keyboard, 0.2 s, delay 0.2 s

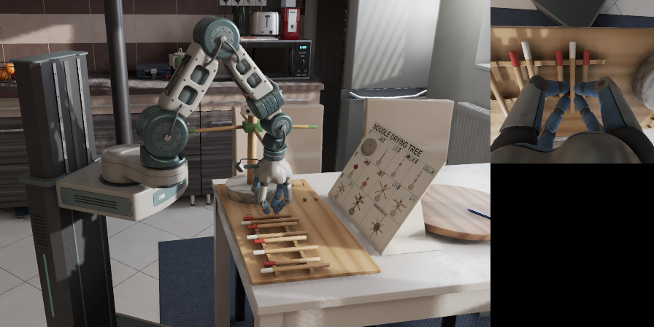R 84 610 1323, -2 100 8, 56 -6 83, 18, tips 0 -20 156, 17 0 155, 0 17 155, -18 0 155. Base. Camera 1439, 0 34 94, 100 -1 0

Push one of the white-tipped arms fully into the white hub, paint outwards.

> f12 w1 z9
